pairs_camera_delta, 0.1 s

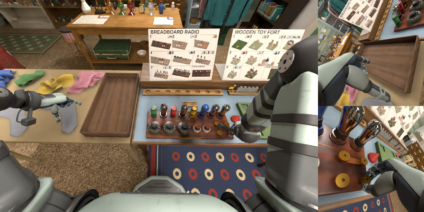R 374 138 626, -1 59 80, 67 -60 45, 17, tips 12 24 104, 20 55 105, 5 53 105, -8 34 50. L -376 22 506, 0 59 81, -52 69 -51, 61, tips 12 11 103, 13 -89 104, 5 -36 62, -9 -34 55. Base. Camera 1397, 1 -59 -80

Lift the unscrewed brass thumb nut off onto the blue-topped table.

R: position x=+0 y=-1 z=+1 rotation rx=+0.0 ry=-9.9 rz=-13.5 grip=-15 thumb thumb_x=+2 thumb_y=+13 thumb_z=-4 index index_x=-1 index_y=-8 index_z=-3 middle middle_x=+0 middle_y=-5 middle_z=-3 ring ring_x=+0 ring_y=+1 ring_z=-1 | L: position x=+0 y=+0 z=+0 rotation rx=+0.0 ry=+0.0 rz=+0.0 grip=+1 thumb thumb_x=+0 thumb_y=+0 thumb_z=+0 index index_x=+0 index_y=-1 index_z=+0 middle middle_x=+0 middle_y=+0 middle_z=+0 ring ring_x=+0 ring_y=+0 ring_z=+0 | base forward=+0 left=+0 turn_left=+0.0
